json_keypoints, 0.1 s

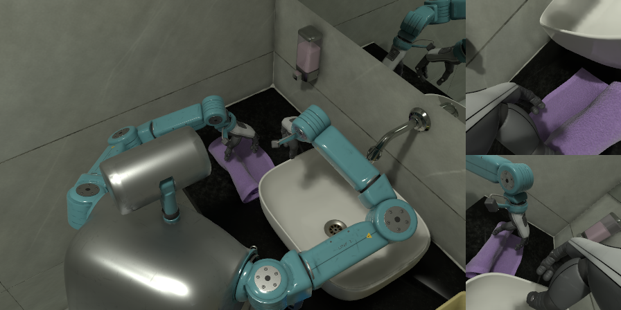R 541 -118 244, 0 0 -100, 81 59 0, 30, tips 15 24 124, 21 69 125, 4 70 126. L 604 71 73, -13 9 -99, -82 55 16, 85, tips 15 3 125, 21 -97 125, 4 -97 125. Base. Camera -313 -422 1235, 58 33 -75, 45 -89 -4
{"right": {"points": [541.0, -118.0, 363.7, 520.4, -132.4, 243.6, 561.2, -102.6, 243.7], "thumb": [15.0, 24.0, 124.2], "index": [20.9, 69.4, 125.3], "middle": [4.1, 69.7, 125.6]}, "left": {"points": [619.8, 60.2, 191.6, 561.2, 100.1, 81.4, 647.1, 41.9, 64.8], "thumb": [14.8, 3.1, 124.5], "index": [21.3, -96.9, 125.4], "middle": [3.8, -97.1, 125.3]}, "base": [0.0, 0.0, 0.000]}

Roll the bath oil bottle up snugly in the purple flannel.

{"right": {"points": [540.9, -117.8, 363.8, 520.3, -132.3, 243.7, 561.1, -102.5, 243.8], "thumb": [15.0, 23.4, 124.2], "index": [20.5, 70.0, 125.1]}, "left": {"points": [603.2, 72.7, 197.9, 559.4, 101.3, 77.8, 646.4, 42.3, 78.0], "thumb": [14.8, 3.2, 124.5], "index": [21.3, -96.4, 125.6], "middle": [3.9, -97.9, 125.6]}}
